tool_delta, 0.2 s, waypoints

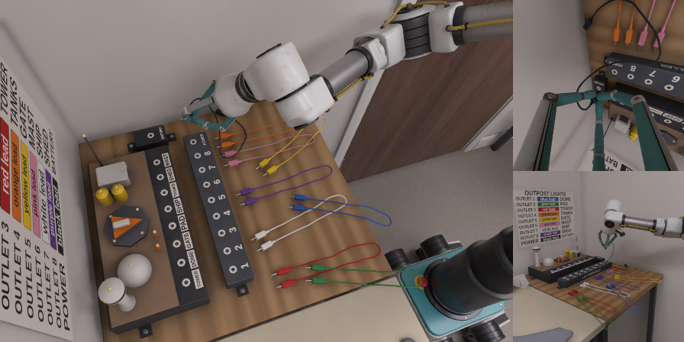R -112 665 530, -59 77 25, -16 20 -97, 4, tips 0 -12 198, 2 1 197, -8 6 198. Base. Camera 802, 4 86 51, 100 -5 0

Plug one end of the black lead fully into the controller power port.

R524508531501500495496t500506499i497498499m507494498 B500500500
